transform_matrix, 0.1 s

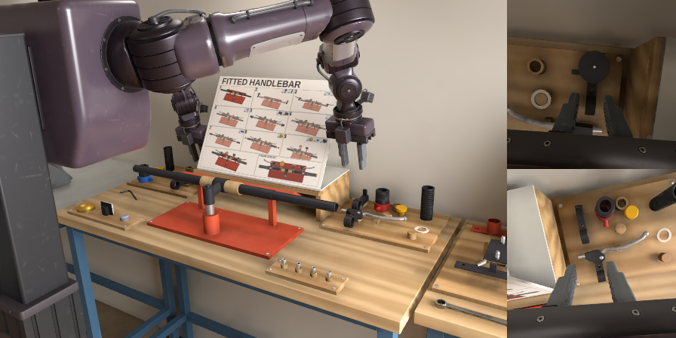R 613 -338 159, 23 -2 -97, -11 -99 -1, 38. L 681 232 75, 26 0 -97, 0 -100 0, 32. Base. Camera -479 -784 545, 78 54 -32, 55 -83 -5
right matrix: 0.966 -0.114 0.233 0.613 -0.112 -0.993 -0.020 -0.338 0.234 -0.006 -0.972 0.159; gripper: 0.038
left matrix: 0.965 0.001 0.261 0.681 0.000 -1.000 0.004 0.232 0.261 -0.004 -0.965 0.075; gripper: 0.032
base: 0.000 0.000 0.000

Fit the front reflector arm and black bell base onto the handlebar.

right matrix: 0.969 -0.037 0.243 0.644 -0.035 -0.999 -0.012 -0.335 0.243 0.004 -0.970 0.116; gripper: 0.032
left matrix: 0.966 -0.002 0.257 0.680 -0.002 -1.000 0.003 0.231 0.257 -0.003 -0.966 0.075
